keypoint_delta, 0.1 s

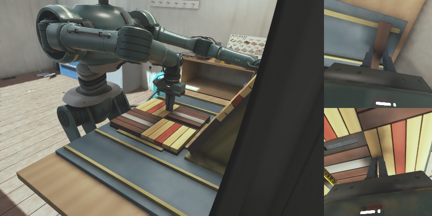R 56 383 802, 0 100 0, -84 0 54, 6. L 417 386 805, -1 100 -1, 84 0 -54, 27. Base. Camera 436, 3 43 90, 100 -6 0

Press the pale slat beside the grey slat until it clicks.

R500514500504499498496499503 L500500501494500504507500496 B500500500
